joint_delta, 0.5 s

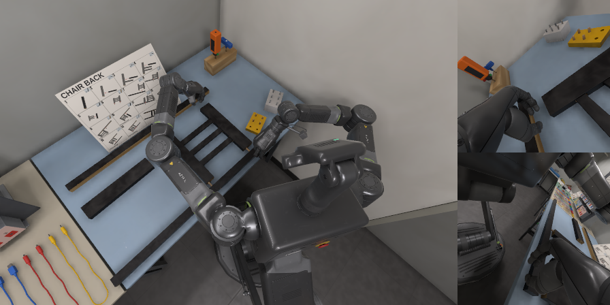R joints 86 37 -80 117 108 -69 -45, 335 -30 58, 0 1 -100, -49 87 1, 20, tips 15 30 125, 24 64 126, 6 64 125, -10 40 66, -21 39 59. L joints 90 30 -76 49 105 -66 -48, 677 199 57, 1 0 -100, -49 87 0, 19, tips 15 -30 124, 23 -64 125, 6 -64 125, -10 -40 66, -22 -39 60. Torso joints 201. Base. Camera -9 282 930, 39 -17 -90, -26 -96 7

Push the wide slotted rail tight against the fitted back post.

R476500468493467526481500t500500500i500500499m500500501r500501500l500500501 L457507502523488537498501t500500500i500500500m500500500r500500501l500500501 B500500500
